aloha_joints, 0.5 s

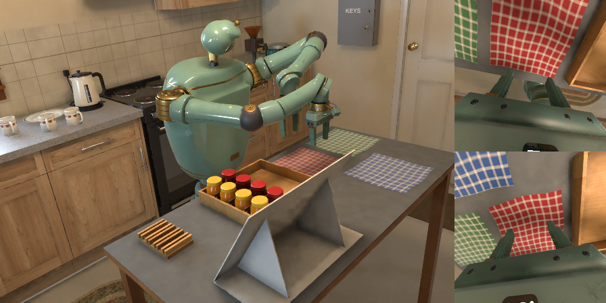R joints 91 -13 -72 61 120 -130 -56, 490 119 131, -1 0 -100, -11 -99 0, 68. L joints 130 36 -116 134 127 -81 107, 344 137 134, 1 0 -100, -10 -100 0, 66. Torso joints 294. Base. Camera 1161 -1110 716, -63 67 -40, 75 65 -9
[2.276, 0.632, -2.028, 2.345, 2.216, -1.420, 1.876, 0.60, 1.590, -0.235, -1.251, 1.061, 2.099, -2.264, -0.973, 0.62, 0.294, 0.000, 0.000, 0.000]

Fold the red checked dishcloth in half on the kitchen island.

[2.277, 0.633, -2.028, 2.347, 2.216, -1.420, 1.876, 0.60, 1.590, -0.235, -1.251, 1.062, 2.099, -2.264, -0.972, 0.62, 0.294, 0.000, 0.010, 0.003]
